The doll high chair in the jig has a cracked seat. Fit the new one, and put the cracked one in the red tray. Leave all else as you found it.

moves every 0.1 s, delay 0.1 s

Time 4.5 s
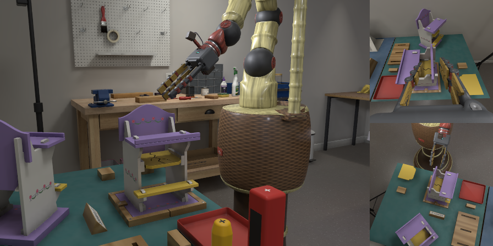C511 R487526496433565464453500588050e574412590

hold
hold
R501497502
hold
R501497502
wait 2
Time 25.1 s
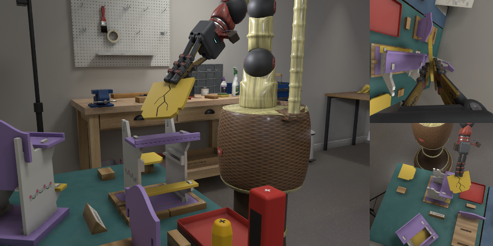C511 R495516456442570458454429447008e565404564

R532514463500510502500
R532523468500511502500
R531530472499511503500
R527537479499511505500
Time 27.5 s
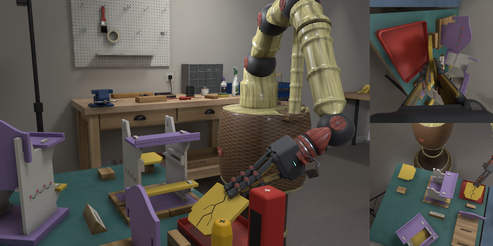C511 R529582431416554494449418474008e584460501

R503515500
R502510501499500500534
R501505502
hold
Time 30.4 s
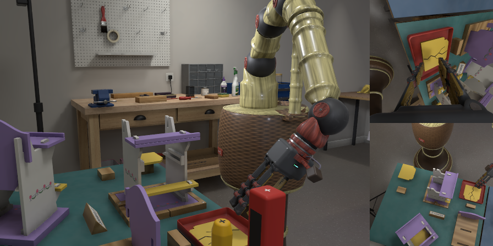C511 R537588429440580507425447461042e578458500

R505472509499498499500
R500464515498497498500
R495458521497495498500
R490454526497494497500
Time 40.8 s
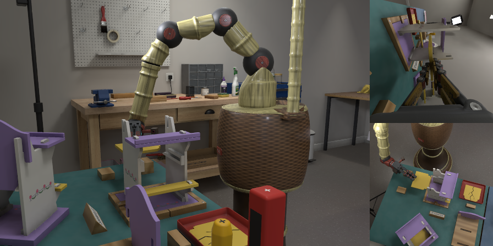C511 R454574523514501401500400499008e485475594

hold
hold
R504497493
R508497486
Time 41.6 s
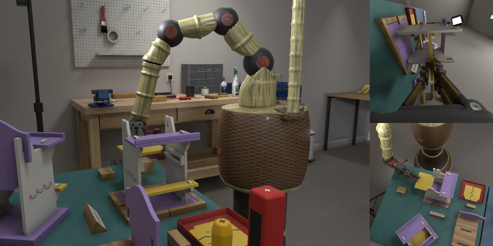C511 R458573516514501401500400499008e486474589

R510498484
R510498484
R510498484
R510498484
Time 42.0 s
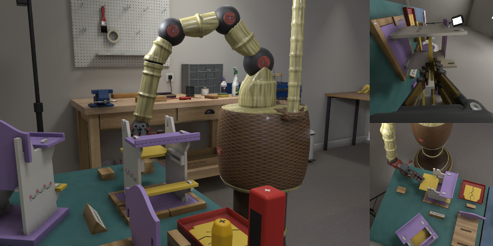C511 R462573508514501401500400499008e488473583

R511498481
R513498478
R513498477
R514498477
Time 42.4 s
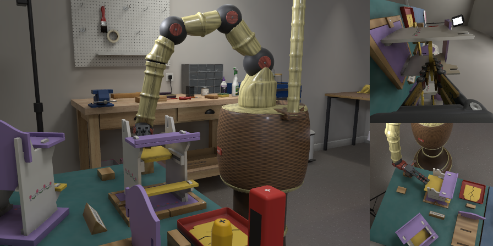C511 R466573499514501401500400499008e490473576

R513498480
R510498484
R505498492
R502498498500500500500
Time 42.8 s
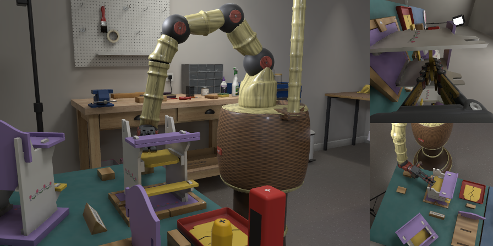C511 R472573490514501401500400499008e492472569

hold
hold
R501498500
R502498498
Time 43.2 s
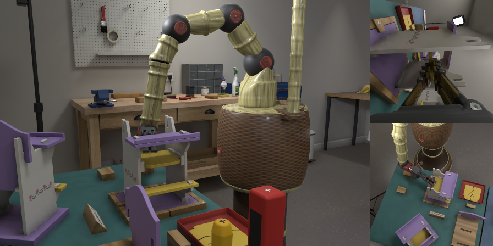C511 R472573489514501401500400499008e493472568

R503498497
R503498497
R504498497
R501498501
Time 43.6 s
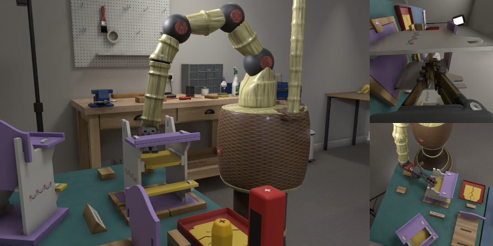C511 R473573488514501401500400499008e493472567

hold
hold
hold
hold
hold
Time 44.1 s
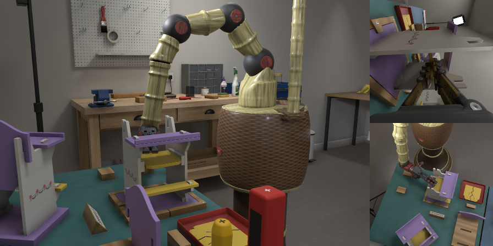C511 R473573488514501401500400499008e493472567

R501498502500500500522
hold
hold
hold
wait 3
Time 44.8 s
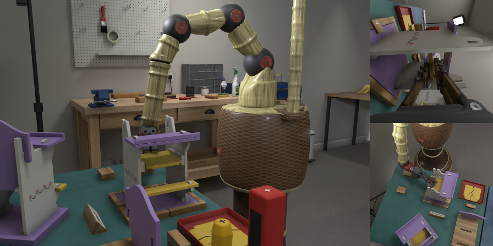C511 R473573488514501401500400499022e493472568

hold
hold
hold
R500498510
R498498522
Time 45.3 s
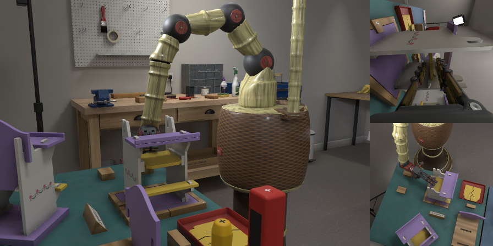C511 R473573488514501401500400499030e493472568

R496497536
R495495544501500499500
R494486544503500497500
R493475538505501495500
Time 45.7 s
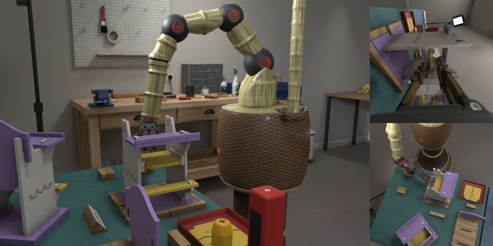C511 R470572504513502401499400498030e491471578

R494461520509501492500
R496452502511500490500
R497451487512500488500
R498456478512501487510
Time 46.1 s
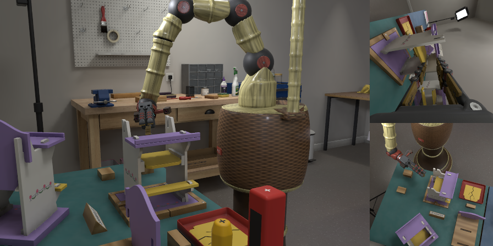C511 R467555511512514402486402485030e498452585

R499461472511501486500
R501467469510501485500
R502474466510501485500
R503478464510501485500
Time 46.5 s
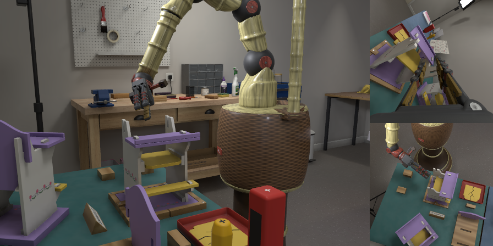C511 R467540497515528405465412469031e510433580

R505480462509501485500
R505482461509501485500
R505486460509502484500
R504488458509502485500
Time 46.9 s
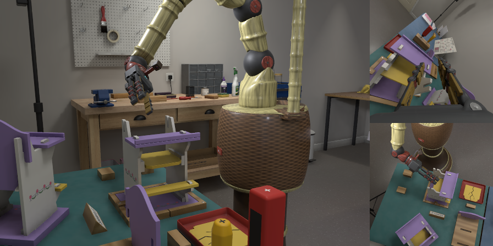C511 R469533480521538410446428457041e516426571

R504493457510502485500
R503496457510503485500
R503501456510504486500
R503505455511505487500
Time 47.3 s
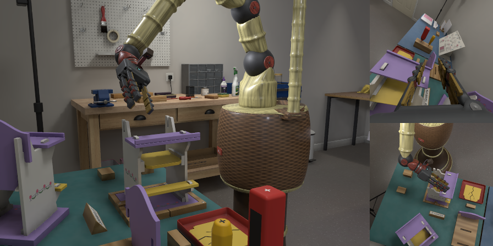C511 R470531460528546416430450450041e517426561

R502510454511505487500
R501515454511505488500
R500520455511505489500
R499523456511505490500
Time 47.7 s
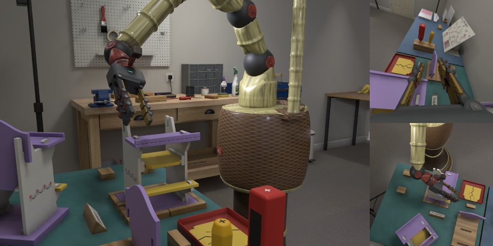C511 R471537439532555423419474448041e514433547

R499524457511505491500
R499524459510506491500
R500526467508505493500
R500527476506503495500
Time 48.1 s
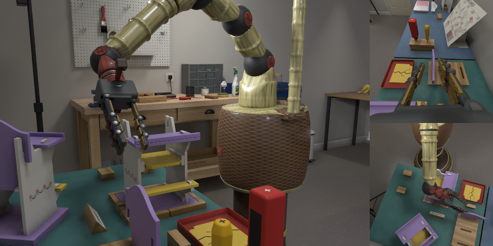C511 R470548419535563431413495451041e511446533

R500522488503502497500
R501517497
R501509501
R501503502
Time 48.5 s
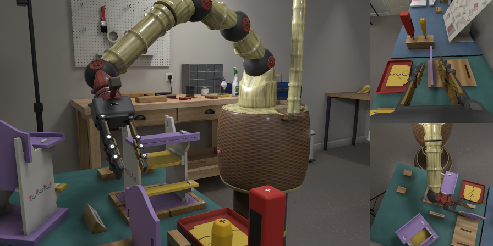C511 R470558414537565433412500452041e508457526

hold
R500499501500501500500
R500499501
hold
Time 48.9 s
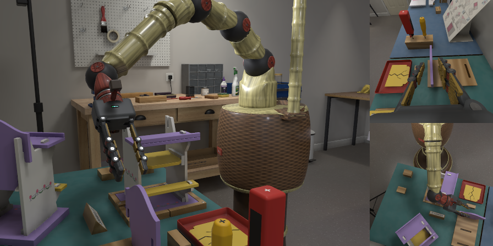C511 R470559414536564433412500453041e508457526

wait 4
R501497502
hold
hold
hold
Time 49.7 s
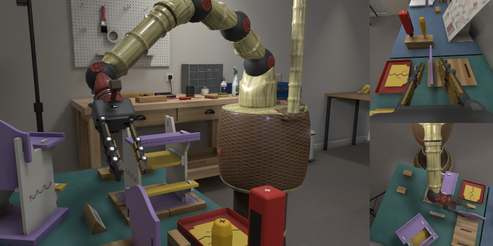C511 R470559414536564432412500453040e508457526

R504503496500500500486
R507508491
R510511488
R510511487
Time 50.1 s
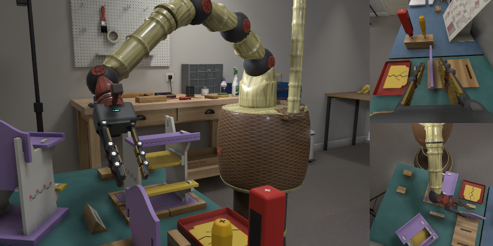C511 R472562411536565433412500453038e509459524

R509510487
R508509489
R507508491
R506507492
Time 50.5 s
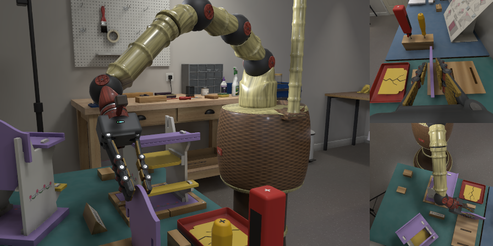C511 R475567405536565433412501453026e510465520

R504503496
R502499500
hold
R501498502500500500474
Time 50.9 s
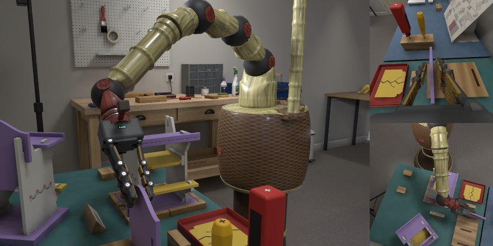C511 R476569403536565433412500453027e510467519

hold
hold
hold
hold
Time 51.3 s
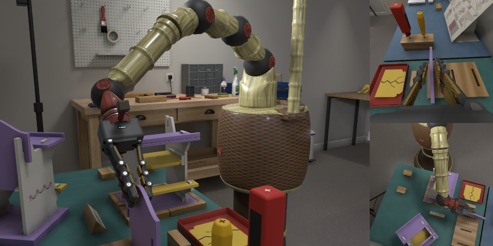C511 R476569403536565433412500453018e510467519

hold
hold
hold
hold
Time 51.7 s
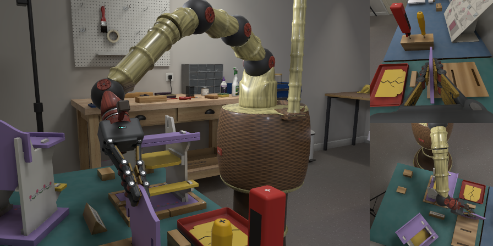C511 R476569403536565433412500453009e510467519

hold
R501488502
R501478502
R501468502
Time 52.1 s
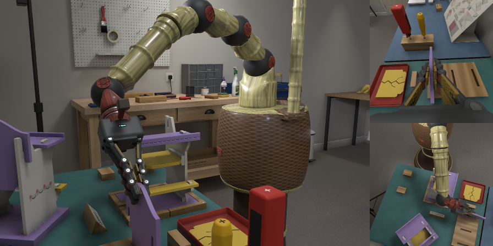C511 R476567403536565433412500453009e510466519

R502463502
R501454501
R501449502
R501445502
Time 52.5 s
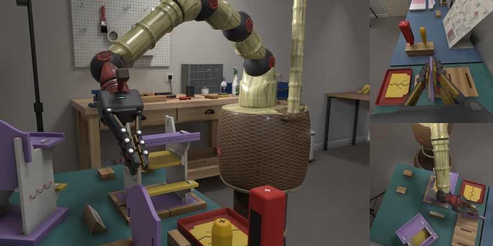C511 R476550403536565432411500454005e513457522

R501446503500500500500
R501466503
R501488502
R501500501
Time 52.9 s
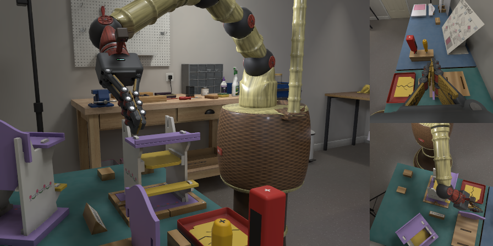C511 R476532404535565432411500454000e516446526

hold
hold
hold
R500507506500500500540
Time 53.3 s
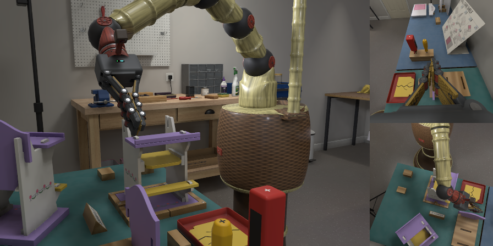C511 R476533404536565433412500453000e516447525

R497518509
R494529513
R492533515499500500500
R493536517
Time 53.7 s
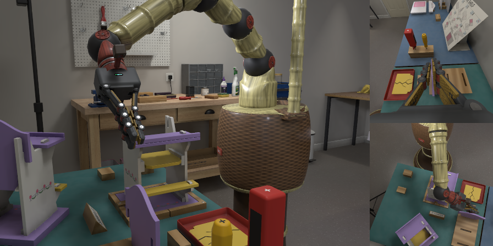C511 R474542408536565433412500453008e514449526

R493534517
R495526513
R497517509
R499508505
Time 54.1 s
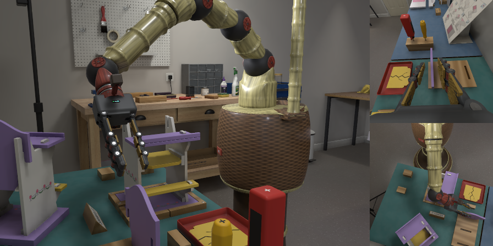C511 R471556413536564432412500453040e509456526

R501504504
hold
hold
hold
hold
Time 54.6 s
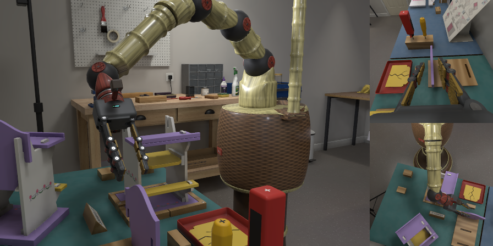C511 R471559414536564432412500453040e509457526

hold
R503503496499500500486
R506509491
R508513488500500501500
R508512487
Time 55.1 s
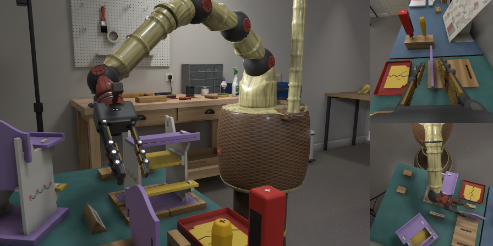C511 R472561412536564432412500453040e509459524

R509511488
R507509489
R506508490
R506506491
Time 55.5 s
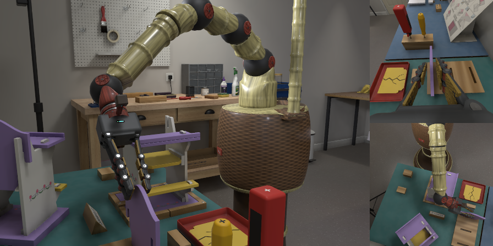C511 R475567406536565432412500453026e510465520

R505503496
hold
hold
R500497502499500500474
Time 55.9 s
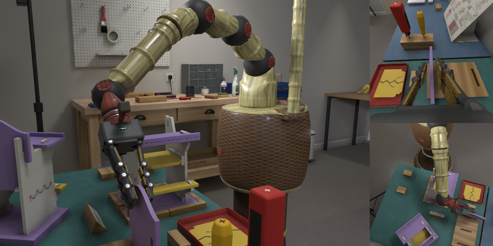C511 R476570403535564432412499453026e510467519

hold
hold
hold
hold
